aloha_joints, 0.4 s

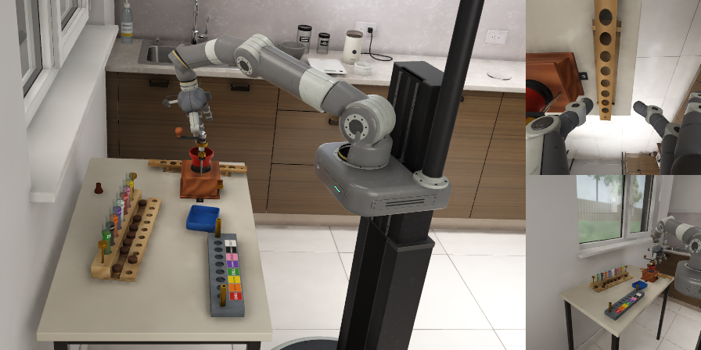R joints 54 73 -25 43 -12 92 11, 335 -645 128, -22 11 -97, -31 -95 -3, 67, tips 0 -46 176, 30 122 159, 0 44 178, -30 125 157. Torso joints 872. Base. Camera 887 1380 1059, -33 -83 -45, -94 33 9
[0.951, 1.277, -0.434, 0.758, -0.213, 1.610, 0.195, 0.44, 0.000, -0.046, 0.176, 0.030, 0.122, 0.159, 0.000, 0.044, 0.178, -0.030, 0.125, 0.157, 0.872, 0.000, 0.000, 0.000]

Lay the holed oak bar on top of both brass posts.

[0.936, 1.352, -0.412, 0.789, -0.149, 1.462, 0.279, 0.45, 0.000, -0.047, 0.175, 0.030, 0.125, 0.156, 0.000, 0.045, 0.178, -0.030, 0.125, 0.157, 0.872, 0.000, 0.000, 0.000]
